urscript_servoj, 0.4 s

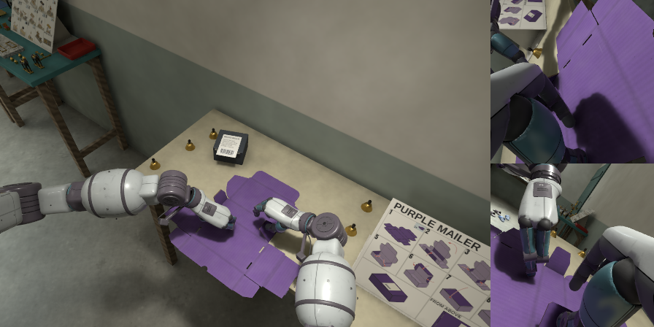R joints 58 29 -44 76 106 -64 -74, 732 -35 865, 2 47 -88, 3 88 47, 20, tips 21 30 153, 23 86 154, 8 54 93. L joints 45 39 -47 110 42 -55 -33, 657 82 823, 42 11 -90, -27 96 0, 20, tips 21 -30 153, 22 -85 154, 8 -54 93. Torso joints 514. Base. Camera 224 -346 1809, 52 41 -75, 64 -76 3
servoj([1.0187, 0.5112, -0.7594, 1.3255, 1.8579, -1.1227, -1.2987]) # right
rq_move(212) # right
set_thumb([0.021, 0.030, 0.153]) # right
set_index([0.023, 0.086, 0.154]) # right
set_middle([0.008, 0.054, 0.093]) # right
servoj([0.7923, 0.6751, -0.8145, 1.9211, 0.7393, -0.9566, -0.5732]) # left
rq_move(213) # left
set_thumb([0.021, -0.030, 0.153]) # left
set_index([0.022, -0.085, 0.154]) # left
set_middle([0.008, -0.054, 0.093]) # left
set_torso([0.514])
set_base([0.000, 0.000, 0.0000])

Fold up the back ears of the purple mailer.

servoj([1.0143, 0.4708, -0.7842, 1.2703, 1.8642, -1.1077, -1.3508]) # right
rq_move(214) # right
set_thumb([0.021, 0.031, 0.153]) # right
set_middle([0.008, 0.055, 0.093]) # right
servoj([0.7934, 0.6737, -0.8191, 1.9099, 0.7491, -0.9527, -0.5833]) # left
rq_move(216) # left
set_thumb([0.022, -0.033, 0.153]) # left
set_index([0.022, -0.086, 0.154]) # left
set_base([0.000, 0.000, 0.0001])
